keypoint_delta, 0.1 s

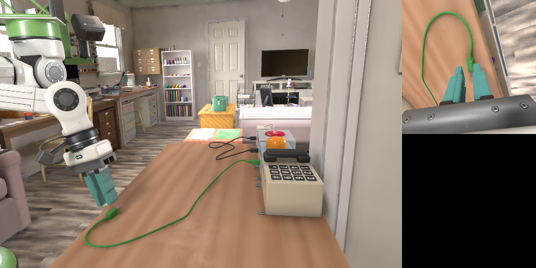R -218 275 543, 28 96 -8, -89 29 34, 18. Base. Camera 1171, -1 24 97, 100 3 0

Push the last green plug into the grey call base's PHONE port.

R485515513518485476522494477 B500500500
